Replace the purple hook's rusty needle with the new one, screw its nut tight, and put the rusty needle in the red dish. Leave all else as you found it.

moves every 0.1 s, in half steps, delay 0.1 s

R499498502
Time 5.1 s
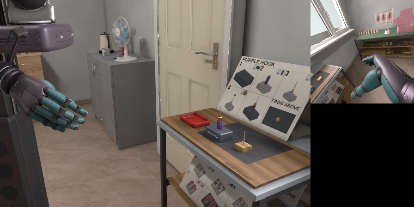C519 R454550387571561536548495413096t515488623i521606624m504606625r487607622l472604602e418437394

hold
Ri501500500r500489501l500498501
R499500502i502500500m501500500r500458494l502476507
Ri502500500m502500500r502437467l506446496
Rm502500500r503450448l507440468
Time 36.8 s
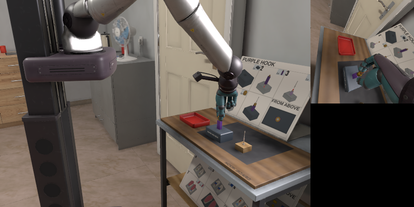C519 R560592476500600500543500590020t515529624i524564625m506564625r490540566l479540559e502475417

R493498497500652500500
R493498497498652499500e529454568
R493498497498652499500e544472583
R491500496496652498500e553490592
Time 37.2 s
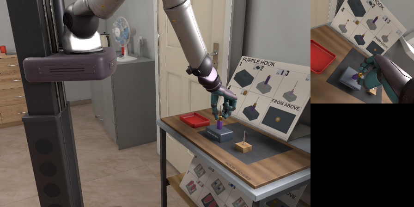C519 R560592476499600502593500536020t515529624i524564625m506564625r490540566l479540559e503468423

R491500496496652500500e558508596
R490500498496650500500e559524594
R489500500497650503500e555538586
R490500502497650503500e551550578
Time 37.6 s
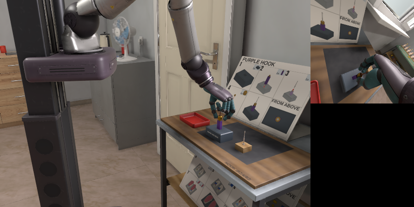C519 R560592476501600502587500451020t515529624i524564625m506564625r490540566l479540559e512468437

R491500505497652503500e545560566
R492498507498652504500e539566555
R493498506498650504500e532570541
R495498506498650504500e526572529
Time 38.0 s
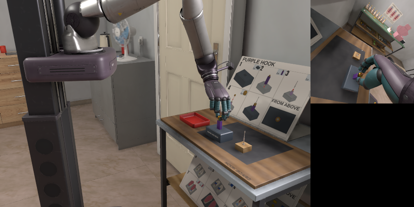C519 R560592476501600501518501402020t515529624i524564625m506564625r490540566l479540559e519477447

R496498505499650502500e520576513
R498498504501650503500
R499500502501650503500
R500498500501650503500
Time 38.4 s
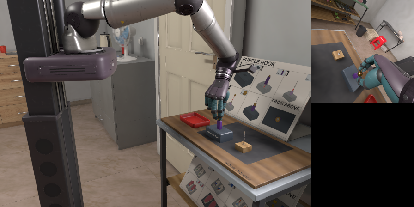C519 R560592477501600500429501430020t515529624i524564625m506564625r490540566l479540559e523491450

R501498498501650503500
R502498496502650501500
R502498496502652501500
R501498494502652501500
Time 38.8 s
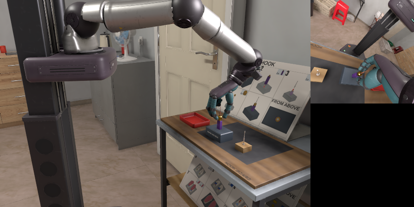C519 R560592477501600500400501509020t515529624i524564625m506564625r490540566l479540559e520498440

R500498496502652501500e443512382
R498500495500650500500e424518367
R497498497503652499500
R497496497503652499500e400498372
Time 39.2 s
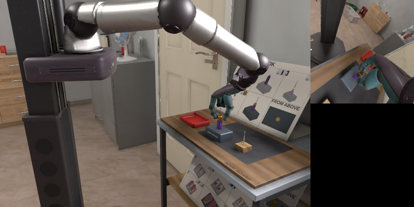C519 R560593476500600499443501582020t515529624i524564625m506564625r490540566l479540559e510500420

R497494497501652498500e399480389
R498494499502652496500
R497496503502650496500
R494496504503644497500
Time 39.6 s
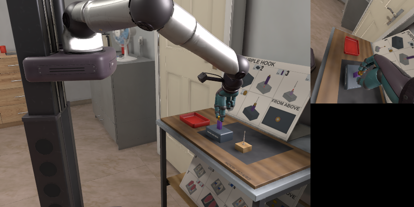C519 R560592475499600498526502596020t515529624i524564625m506564625r490540566l479540559e496492406

R491498505503636497500
R493496501502616496500
R497492497501592494500e559370660
R501490492498558495500
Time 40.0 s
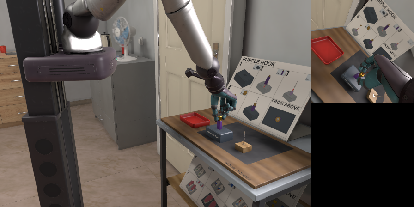C519 R559593477497600500579502562020t515529624i524564625m506564625r490540566l479540559e502471419

hold
R498496495
hold
hold
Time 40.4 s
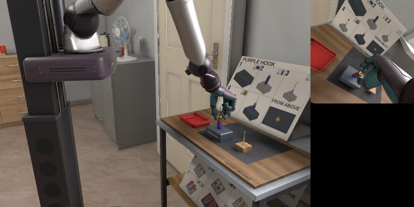C519 R559592475499600500589501546020t515529624i524564625m506564625r490540566l479540559e506462433

hold
hold
Rt500505500i500496500m500495500
R498498499501498498500
Rt500505500i500495500m500495500
